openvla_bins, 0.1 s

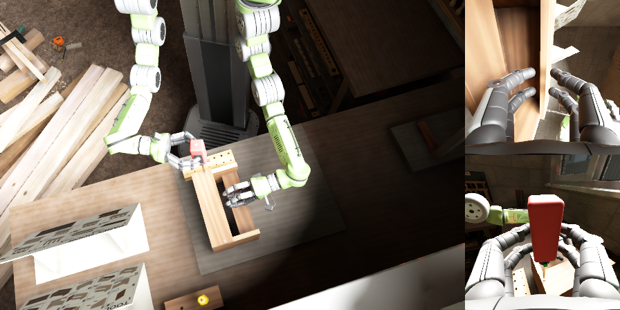R -114 -7 1167, 99 14 5, -10 90 -43, 35, tips 19 -22 145, 18 28 147, -18 28 147, -18 -22 144. L -11 155 1270, -92 37 12, -25 -31 -92, 23, tips 19 19 147, 18 -20 146, -18 -19 146, -18 19 147. Base. Camera 2208, -2 -38 -92

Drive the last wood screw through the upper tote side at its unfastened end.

127 128 129 128 128 128 40 128 128 128 128 128 128 128 128 128 128 128 128 128 128 128 128 128 128 46 128 128 128 128 128 128 128 128 128 128 128 128 128 128 128
